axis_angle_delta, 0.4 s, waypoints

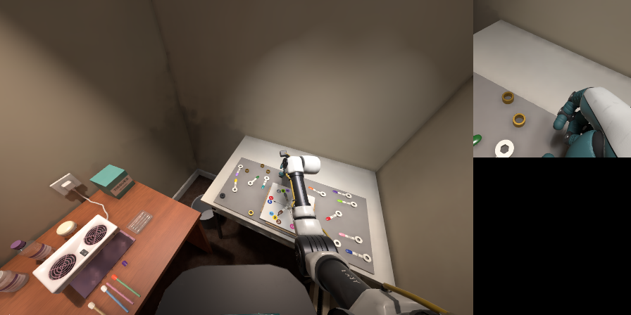R 600 -243 868, 6 38 -92, 94 -34 -7, 17, tips 17 24 107, 17 70 108, 6 44 74, -10 40 66, -22 39 59. Base. Camera 77 -5 1516, 70 -1 -72, -2 -100 0

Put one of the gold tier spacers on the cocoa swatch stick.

position: 5.9 4.0 -4.8; rotation: -0.03 -0.16 -0.99 25.7; gripper: 1.7; thumb: 0.0 0.0 0.0; index: 0.0 0.0 0.0; middle: 0.0 0.0 0.0; ring: 0.0 0.0 0.0; little: 0.0 0.0 0.0
base: 0.0 0.0 0.0
